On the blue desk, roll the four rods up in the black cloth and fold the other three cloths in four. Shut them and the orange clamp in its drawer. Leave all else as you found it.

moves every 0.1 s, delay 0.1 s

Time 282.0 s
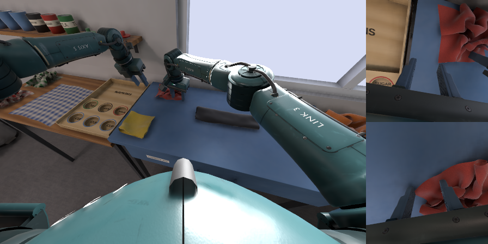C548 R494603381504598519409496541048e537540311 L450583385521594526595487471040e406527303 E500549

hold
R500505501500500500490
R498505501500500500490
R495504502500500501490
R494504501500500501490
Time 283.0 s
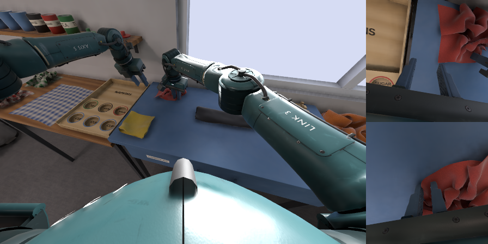C548 R491603382504598519409496541011e532541310 L450583385521594526595487471040e406527303 E500549

hold
hold
R500500499 L500500501500500500495
R501495498 L500500500500500500490
R501492498500500500495 L500500500
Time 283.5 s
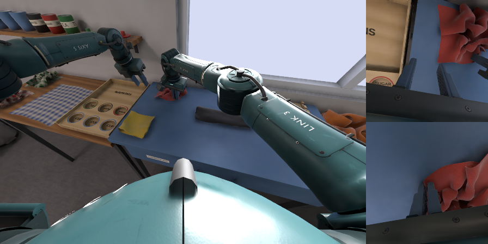C548 R491603381504598519409496541004e531541309 L450583385521594526595487471035e406527303 E500549

R502491497 L501500500500500500490
R508494495500499499500 L507505499499499502500
R515496492500497499500 L514510497498499504489
R520498490501496499500 L517512495498499505500e514497507
R520497489501496499500 L517512495498499505488e515497507
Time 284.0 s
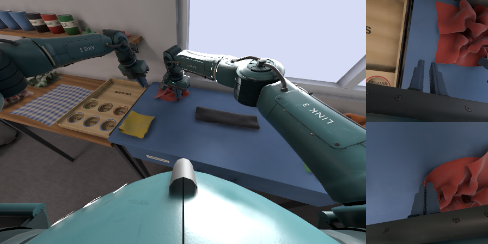C548 R495600378505598520408497539002e541537312 L454585384518595525595490472010e408527304 E500549

R518498489500496498500 L517511496498499504500e515498506
R517498490500496498500 L516511496498499504500
R511499494 L511507497
L504503499
R500500499
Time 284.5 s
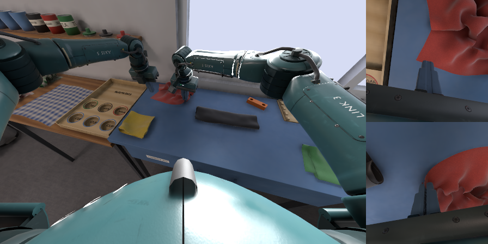C548 R503599374506598521406498533002e556533314 L461590383511597522596495474000e415526308 E500549

hold
hold
hold
L501504500498498502512
L503508500495497503523
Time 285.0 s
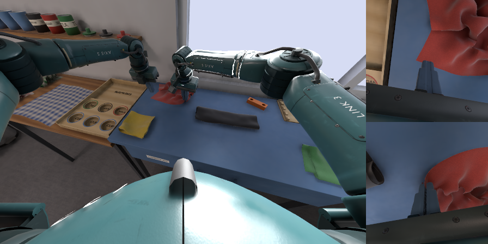C548 R503599374506598521406498533002e557533314 L461590383511597522596495474000e416527308 E500549

L504510501494496503500
L503509501494496503523
L503509500495496503500
L504509501495496503517
L504510501494496503500
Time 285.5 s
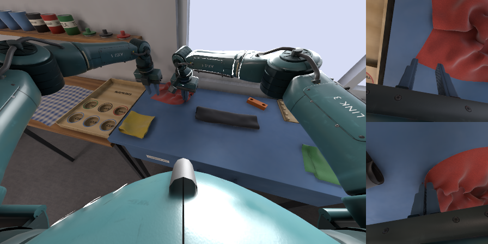C548 R503599374506598521406498533002e557533314 L463595383505599513598498481038e424529311 E500549

L504510501495496503500
L502511500497498502500
L501512500
L500509500
hold
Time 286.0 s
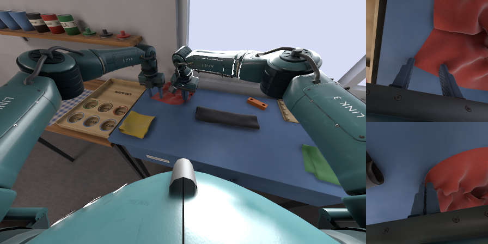C548 R503599374506598521406498533002e557533314 L464601383501600506599500485046e432534313 E500549

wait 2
L500500500
L500502500
L500504500
L500505500
L500505500
hold
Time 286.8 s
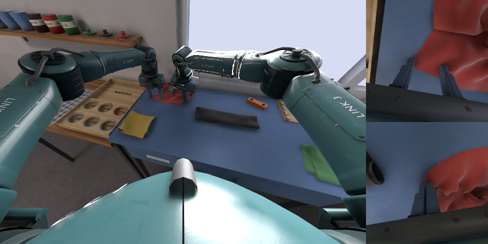C548 R503599374506598521406498533002e557533314 L464602383502600507599499485046e432535313 E500549

L500505500500500501490
L501505500
L502505499500500501490
L501505499500500501490
L501505499499500501490
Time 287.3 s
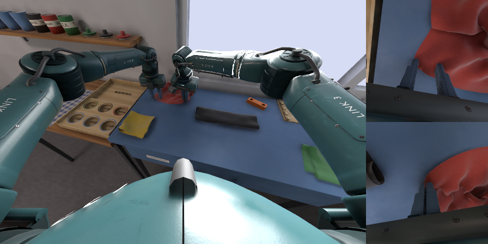C548 R503599374506598521406498533002e557533314 L465602383502600507599499485028e432535313 E500549

L501505499499500501490
L501505498500500500490
L501505498500500500492
L501505499500500501493
hold
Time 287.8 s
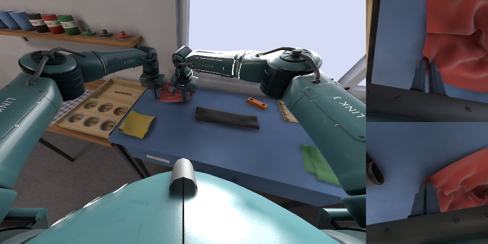C548 R503599374506598521406498533002e557533314 L466602383502600507599499486004e432534313 E500549

hold
L500505499499500500495
hold
hold
hold
R500498499 L499498498
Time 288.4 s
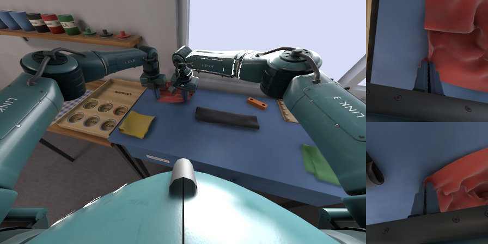C548 R503599374506598521406498533002e557533314 L466602383502600506599499486002e433534313 E500549

R499497498 L498491497
R499495496 L498486497
R499493495 L500484496501500500500
R501485496501498500500 L501479496503502500500
R502476496501497499500 L501473496505503499500
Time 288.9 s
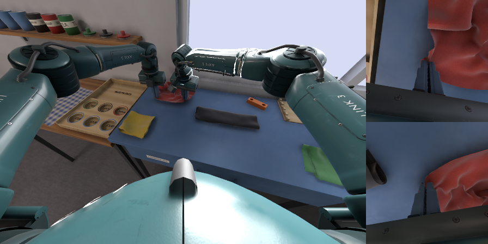C548 R503597373506598521406498533002e558532314 L466597381501600507599500486002e430531312 E500549

R502470495501497499500 L502469496506504499500
R502470495501497499500 L503469496506504499500
R502470495501497499500 L503469497506504499500
R502470495501497499500 L502468497507504498500
R502470496501497499500 L502469496507504498500
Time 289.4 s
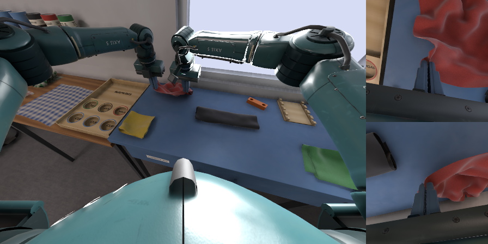C548 R504582370506597524404499528002e561524313 L467582379504598517598500479002e422522309 E500549

R503470496501497498500 L503469496506503499500
R504470495503498498500 L505469496506502499500
R506468495505499498500 L506468496507501498500
R508467495507500498500 L507468496507500498500
R508468495507500498500 L508468496507500498500
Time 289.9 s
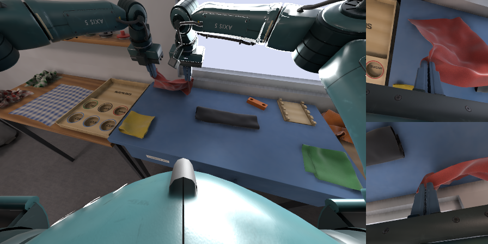C548 R506566368508595529403500525002e565515310 L469565377507595529597500475002e416513304 E500549

R508469495507500498500 L507468496507500498500e497481491
R508468496507500498500 L507468496507500498500e497482491
R507468495507500498500 L507468495507500499500
R508468495507500498500 L508468496507500498500
R508468495507500498500 L508468496507500498500
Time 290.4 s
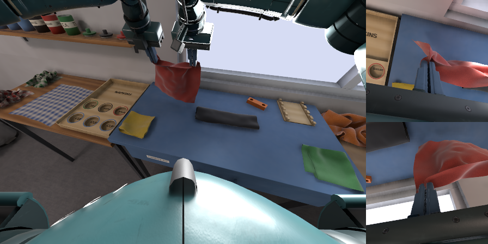C548 R510550366511591541403500525002e570506306 L473549375510591541597501475002e414505300 E500549

R507469496506500498500 L507470496506500498500
R505480498504500499500 L504481497504500499500
L501493499
hold
R499501500
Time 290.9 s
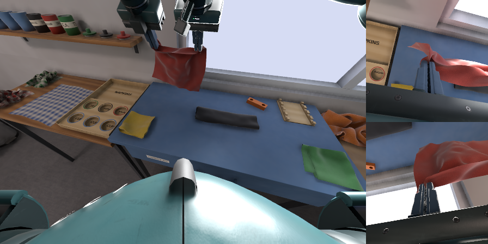C548 R513538364513586549403500525002e573500303 L476537373512587549597500475002e414501297 E500549

hold
hold
hold
hold
hold
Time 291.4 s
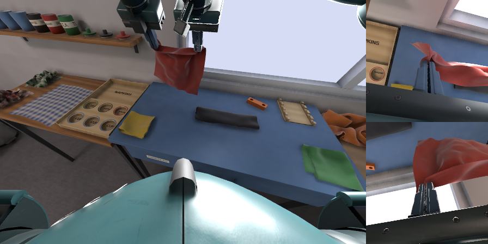C548 R513538364513586549403500525002e572500303 L476537373512587548597500475002e414501297 E500549

hold
hold
hold
hold
hold
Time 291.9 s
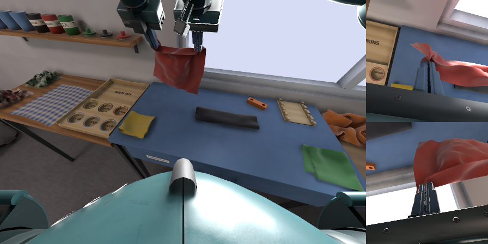C548 R513538364513586549403500525002e572500303 L476537373512587548597500475002e414501297 E500549

hold
hold
hold
hold
hold
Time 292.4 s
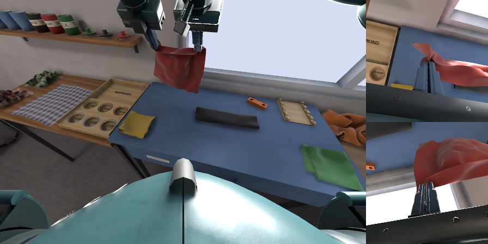C548 R513538364513586549403500525002e572500303 L476537373512587548597500475002e414501297 E500549

hold
hold
hold
hold
hold
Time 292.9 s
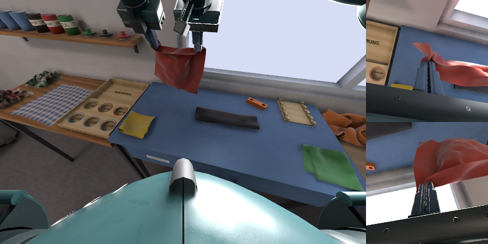C548 R513538364513586549403500525002e572500303 L476537373512587548597500475002e414501297 E500549

hold
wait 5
R504508496499500500500 L504508497
R509516493 L508516493499501500500
R511521491498500501500 L511521491498501501500
R511520491 L510520491498500501500
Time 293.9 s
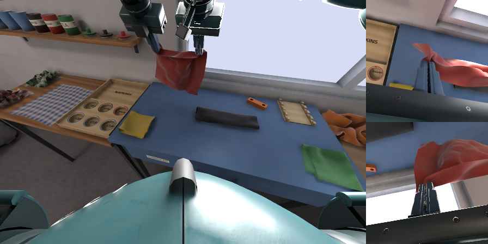C548 R514541363513587548403500525002e575501303 L477540372512587548597500475002e414501298 E500549

R511520491498500500500 L510521491
R510520490498500500500 L509521491498500500500
R507520487496501501500e511504498 L508519487497500500500
R505519483495500501500 L505518483496500501500
R503517481495500501500 L503518481495500501500
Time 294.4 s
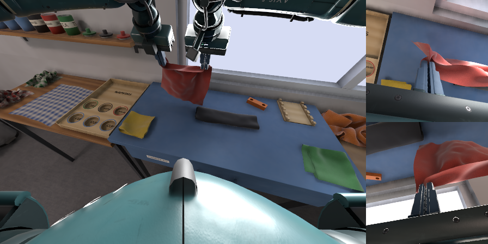C548 R519552357512589544403500525002e582505302 L482550367512589545597500475002e414504299 E500549

R503518480495500501500 L502518481495500501500
R503518481495500501500 L503518480495500501500e499500499
R503518481495500501500 L502518480495500502500
R501518481495500501500 L501517480495500502500
R499518480495500501500 L499518480495500501500
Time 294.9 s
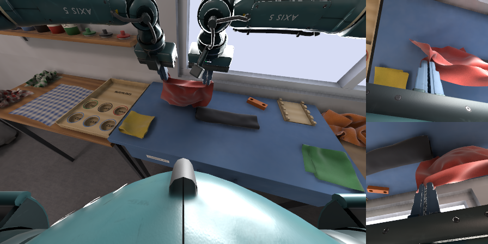C548 R521561347510593537403500525002e587508302 L484560357509592537597500475002e414504299 E500549

R498518480495500501500 L498518480495500501500
R498518481495500502500 L497518481495500501500
R498518481495500502500 L498518481495501501500
R498518480495500501500 L498518480495500501500
R497518480496500501500 L498517480495500501500
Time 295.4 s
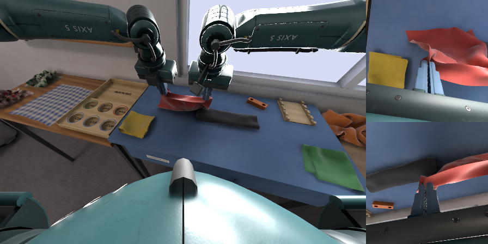C548 R521570337507596529403500525002e589512303 L483569347508595529597500474002e411506299 E500549

R497519481495500501500 L497517480495500502500
R497518481495500501500 L496518481495500502500
R496518481495500501500 L496518481495500501500
R495518481495499502500e499505502 L495518481495500501500
R495518482495499502500e498504502 L495518481495500501500
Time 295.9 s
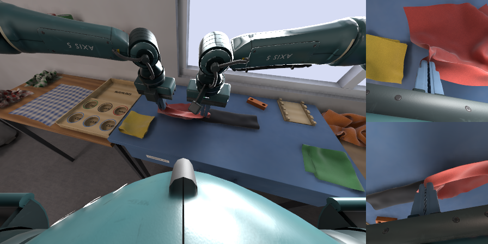C548 R519579327506598521403500526002e590516304 L481578337505598521597500475002e410509300 E500549

R495518481495500501500e499506503 L495518481495500501500
R495518481495500501500e497510504 L495517481496500501500
R494518481496500501500e497511504 L495518481496500502500e497503501
R495518481496500501500 L495518480495500502500e499503501
R494518479494500502500 L494518478494500502500
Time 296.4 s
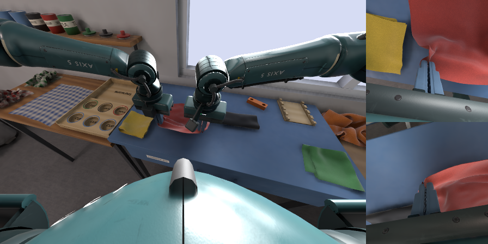C548 R516589317503599512403500525002e589520306 L479588327503599513597500475002e408512300 E500549

R493520476493500502500 L493519476493500501500
R493520474493500502500 L493519474493501501500
R494519475493500502500 L493519474493500502500
R494516478 L494516478
R495512483 L496512483
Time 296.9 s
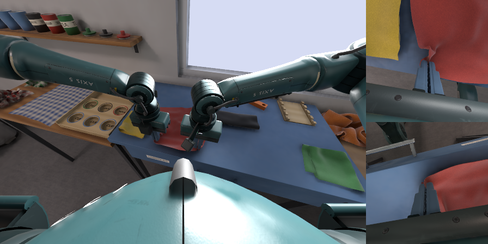C548 R513599305500600501403500526002e587527308 L476598314500600501597500475002e407516301 E500549

R497506490 L497506490
hold
L500500500
hold
hold
R500504500 L500502500
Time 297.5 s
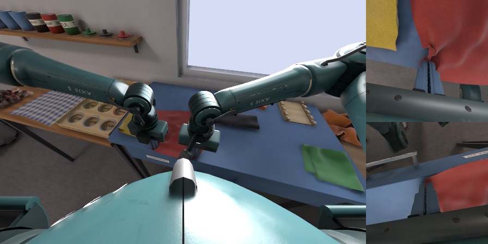C548 R512602300500600500403500526002e585529309 L474601310500600500597500475002e406518301 E500549

R501506500500500500510 L500504500500500500510
R502505499 L498504500
R504504499500500500519 L496502501500500500519
R505503499 L495501501
R506503499500500499514 L495501501499500500514
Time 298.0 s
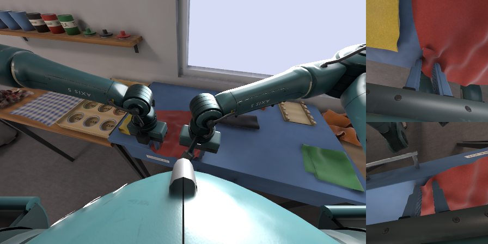C548 R513603300499600500403499526023e586530309 L474602310500600500597500475023e405518301 E500549

R506503498 L495501501
R506503498499500500514 L495501502500500500514
R506503498 L495501502
R506503498 L496501501
hold
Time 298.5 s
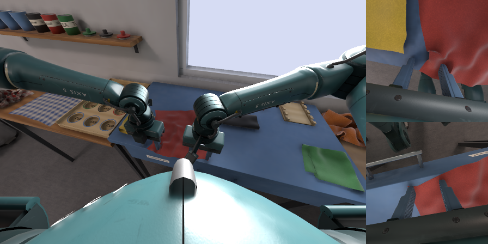C548 R515603299500600500403500526045e588529308 L471602311500600500597500475046e403519299 E500549

R502500500 L498499501
R501487500 L499488502e500491497
R501473502500501500500 L500477503500501500500e498485494
R503474504501507500500 L499478505500507500500
R505485506500514501500 L498487507500514500503
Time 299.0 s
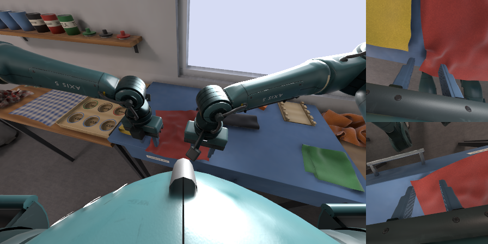C548 R516596299500600500404500527046e589527307 L471596311500600500596500473046e402516298 E500549

R506493507499517501500e510493494 L497494509500518499500
R506494507499518501503 L497494510500518499500
R506494507500518501500 L497494510501518499500
R506494507500518501500 L498494510501518499500
R506494507499518501500 L497495509500518500500
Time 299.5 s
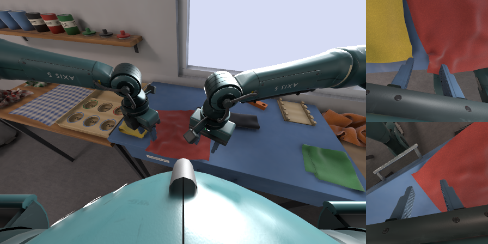C548 R519592303498600499417499555049e594523304 L469592316502600501583499445049e399515296 E500549

R505494507499518501500 L497494509500518500500
R506494507500518501500 L497494509500518499500
R506494507500518500503 L497494509500518499503
R506494507499518500500 L497495509500518499500
R506495507499518501500 L497495510500518499500e499498499
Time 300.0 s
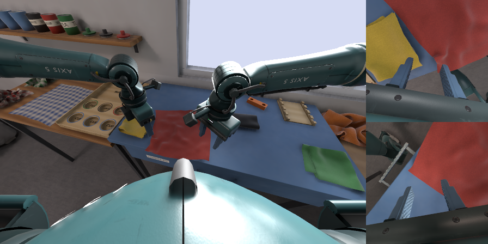C548 R522589307497600499439499579052e598522301 L467589321503600500561498421052e398516295 E500549

R506495507500518501500 L497494510501518499500
R506494506500518501500 L497494509501518499500
R506494506499518501500 L497494509500518499500
R506494507499518501500 L497494509500518499503
R506494507500517500500 L497494510500518500500
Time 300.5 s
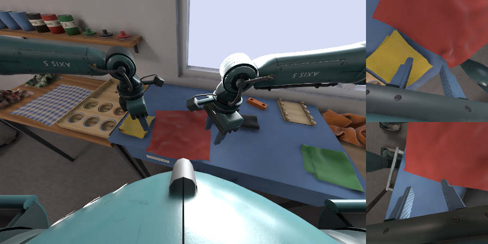C548 R525586310495600499468499595052e602521299 L466586326505600500532498405052e397517294 E500549

R506494507500518500503e504494495 L497494510501518500500
R506494507499518501500e506494494 L497494510500518499500
R506494507499518501500 L497494509500518499500
R505494507500518501500 L497494509500518499500
R506494507500518501500 L497495509501518499500
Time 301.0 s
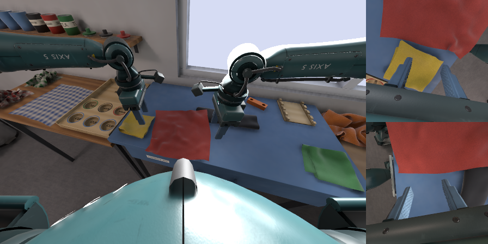C548 R528583314494600500499500600055e604519296 L464583330506600499500499400055e396518294 E500549

R506494507500518501500 L497495509500518499500
R505494506499516501500 L498495509500517499500
R503496504499510500500 L499496506500511500500
R501499502500504500500
hold
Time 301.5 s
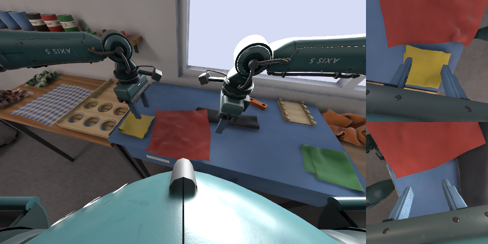C548 R531580317493600501525501597055e606518294 L463580334506600498474499403055e397519295 E500549

hold
R498511505500497500500 L505511497501496500500
R495523511500494500500 L511522494501493500500e505503505
R494529514500492500500 L514528493500492500500
R494528514500492500500 L514526493500492499500
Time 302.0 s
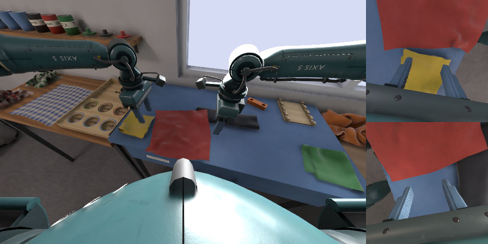C548 R529587319493600501520501598055e605520296 L466586333506600499480500402055e398520296 E500549

R494528513501493500500 L513526492500492499500
R494527512501493500500 L513525493500493500500
R497524508e491508507 L509523495500496500500
R499519503500498500500 L503519498
R500513500 L500513500
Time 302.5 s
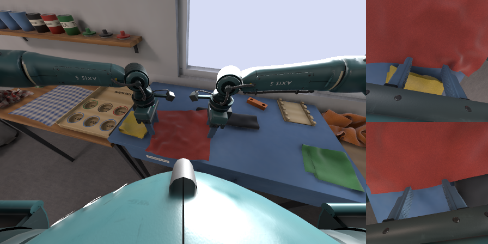C548 R527600325493600500509500600055e600527301 L472599330507600499491500400055e402524300 E500549

R500508500 L500508500
hold
R500501500
hold
hold
R500501500 L500501500
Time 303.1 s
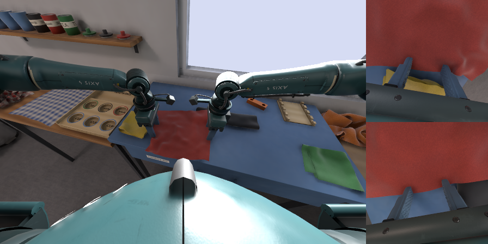C548 R527603325493600501509500600055e600529301 L472602330507600500491500400055e402526301 E500549

R500502500 L500502500
R499503500 L500503500
R499504500 L500504500
R500505500
R500504500
R500504500500500500490 L500504500500500500490
R500504500500500500490 L500504500500500500490
R500504500500500500490 L500503500499500500490
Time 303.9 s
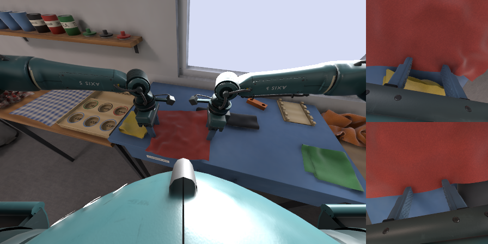C548 R527603325493600500509500600055e600529302 L472602330507600500491501400051e402526301 E500549

L500503500499500500490
L500504500500500500490
R500503500501500500490 L500504500500500500490
R500503500501500500490 L499504499499500500490
R501504501501500500490 L499504500499500500490
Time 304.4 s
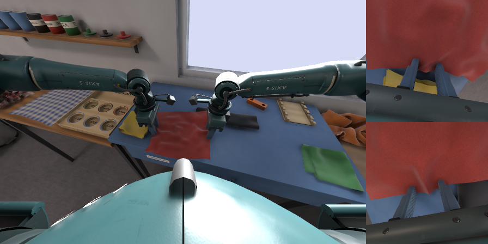C548 R527603325493600500509500600037e600529302 L472602330507600500491501400027e402526301 E500549

R501504501500500500490 L499504500499500500490
R501504501500500500490 L500504499499500500490
R500504501500500500490 L500504499499500500492
R500504500500500500490 L500504499500500500494
R500504500500500499492 L499504499500500500495
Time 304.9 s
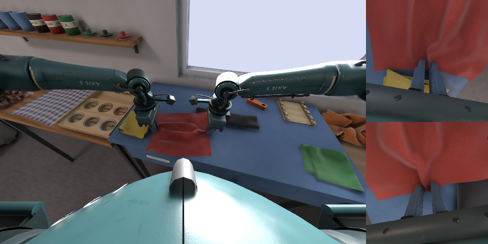C548 R527603325493600500509500600012e600529302 L472602330507600500491501400009e402526301 E500549

R501504500500500499494 L499504499499500500495
R501504500500500500500
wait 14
R500505499
hold
R501504499
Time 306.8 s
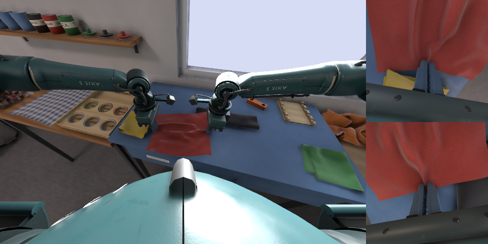C548 R527603325493600501509500600004e600529302 L472602330507600500491501400002e402526301 E500549

hold
hold
hold
hold
hold
hold
hold
R500505500
hold
hold
R501504499
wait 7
R500505500
hold
hold
R501502499 L500502499
R501500499 L500501499
R500499499500500500495 L500500500
R500498500 L500499500
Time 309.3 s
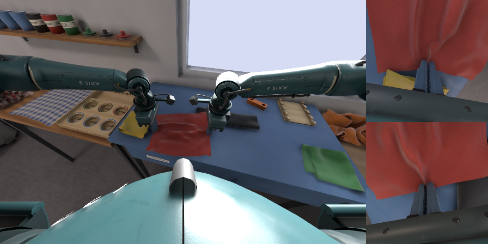C548 R527603325493600500509500600003e600529301 L472602330507600500491500400002e402526301 E500549

R500493498 L500494499
R500488497 L500489497
R500485495 L499486497
R500484494 L500484496
R500480491499502500500 L500480493499501500500
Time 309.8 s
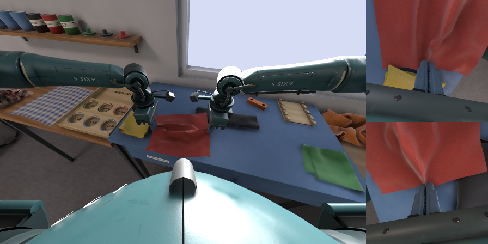C548 R527598323493600501509500600002e601527300 L472597329507600500491500400002e401525300 E500549

R500475487498503500500 L499475491498502500500
R499473484497503500500 L499473490497503501500
R499473484497503500500 L499473489497504501500
R499473484497504500500 L500473489497504501500
R499473483497504500500 L499473488497504500500
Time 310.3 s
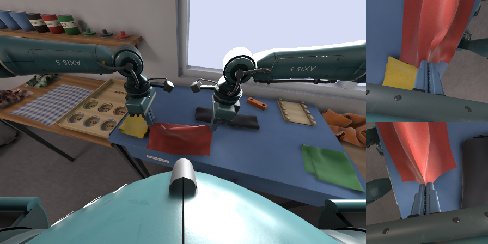C548 R527585316493600498514503599002e603521298 L471584324506600496486497401002e400519297 E500549

R498475476496504500500e503485493 L499475484495504501500
R497478470495505501500e503486492 L498478479494505501500e499488495
R496479466494506501500 L498479476494506501500
R496481466493506502500 L498481476494506502500
R495489470494504502500 L497489478494504502500
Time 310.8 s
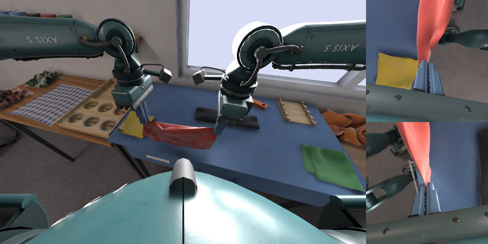C548 R525572302491599491523511597002e604514294 L471571314504599487477488403002e398514294 E500549

R496499474494502501500 L497497479494501501500
R495503476495500501500 L496502479495500501500
R495503478495500501500 L496503480496500501500
R497502486 L498502487497500501500
R499501495
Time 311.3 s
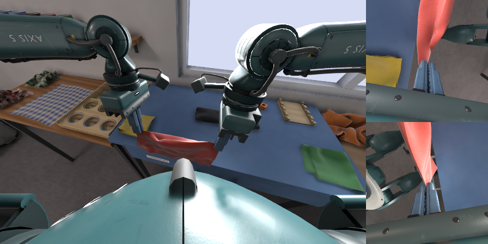C548 R523571289489598482525520595002e605514294 L469570303502598479476480405002e397513293 E500549

hold
hold
hold
hold
hold
